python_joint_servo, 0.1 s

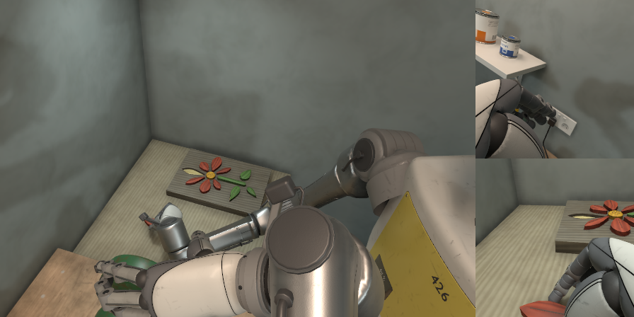R joints 10 25 -20 75 -22 -86 154, 567 -520 25, 51 -29 -81, -50 -87 -1, 14, tips 15 28 134, 17 69 135, 7 47 76, -11 44 68. L joints 96 52 -49 129 -120 89 -40, 512 -24 629, 34 -72 -60, -91 -42 0, 104, tips 9 10 133, 25 -112 135, 6 -113 135, -11 -113 131. Torso joints 886. Camera 475 233 1039, -15 -71 -69, -99 13 9
right.servo_j([0.175, 0.428, -0.344, 1.314, -0.387, -1.506, 2.683])
right.gripper.move(0.014)
right.move_thumb(0.015, 0.028, 0.134)
right.move_index(0.017, 0.069, 0.135)
right.move_middle(0.007, 0.047, 0.076)
right.move_ring(-0.011, 0.044, 0.068)
left.servo_j([1.667, 0.915, -0.854, 2.244, -2.089, 1.548, -0.694])
left.gripper.move(0.104)
left.move_thumb(0.009, 0.010, 0.133)
left.move_index(0.025, -0.112, 0.135)
left.move_middle(0.006, -0.113, 0.135)
left.move_ring(-0.011, -0.113, 0.131)
torso.move(0.886)

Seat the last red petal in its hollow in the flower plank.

right.servo_j([0.169, 0.450, -0.334, 1.401, -0.370, -1.570, 2.643])
right.gripper.move(0.000)
right.move_thumb(0.016, 0.039, 0.131)
right.move_index(0.019, 0.059, 0.132)
right.move_middle(0.007, 0.047, 0.073)
right.move_ring(-0.011, 0.044, 0.065)
left.servo_j([1.669, 0.916, -0.853, 2.243, -2.087, 1.549, -0.695])
